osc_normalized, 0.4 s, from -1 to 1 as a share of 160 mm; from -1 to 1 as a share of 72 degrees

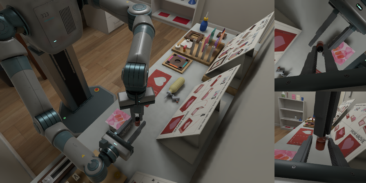R 686 -112 118, -1 100 -9, 100 1 0, 46. L 687 -119 156, 0 0 -100, -66 -75 0, 19. Base. Camera 912 -397 778, -39 49 -78, 80 60 -2

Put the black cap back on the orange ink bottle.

[0.003, -0.275, 0.022, 0.000, 0.000, 0.000, 0.28, 0.021, 0.024, -0.013, 0.000, 0.000, 0.010, 0.80, 0.000, 0.000, 0.000]
